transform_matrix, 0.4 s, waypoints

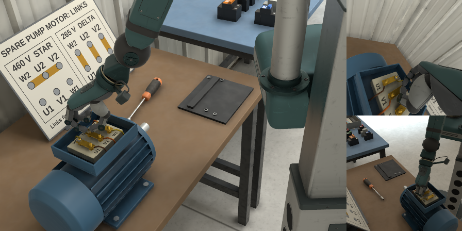R 29 585 207, -8 5 -100, 8 100 4, 0, tips 17 36 106, 19 56 109, 6 44 71. Base. Camera -720 336 868, 77 5 -64, 1 -100 -6
matrix: -0.994 0.078 -0.075 0.029 0.075 0.996 0.049 0.585 0.079 0.043 -0.996 0.207; gripper: 0.000; thumb: 0.017 0.036 0.106; index: 0.019 0.056 0.109; middle: 0.006 0.044 0.071
base: 0.000 0.000 0.000

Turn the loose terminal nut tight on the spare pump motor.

matrix: -0.994 0.078 -0.077 0.029 0.074 0.996 0.048 0.584 0.080 0.042 -0.996 0.206; gripper: 0.004; thumb: 0.019 0.034 0.105; index: 0.018 0.060 0.108
